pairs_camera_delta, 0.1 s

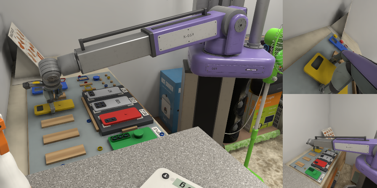R -381 51 994, 0 89 45, -42 -41 81, 72, tips 15 4 122, 23 92 122, 6 92 123, -9 30 76, -17 31 67. Base. Camera 526, 0 -89 -45

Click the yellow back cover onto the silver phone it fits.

position x=+0 y=-1 z=+0 grip=-16 thumb thumb_x=+0 thumb_y=+15 thumb_z=-1 index index_x=+0 index_y=-10 index_z=+1 middle middle_x=+0 middle_y=-9 middle_z=-1 ring ring_x=+0 ring_y=-1 ring_z=-4 little little_x=+1 little_y=-1 little_z=-4 | base forward=+0 left=+0 turn_left=+0.0
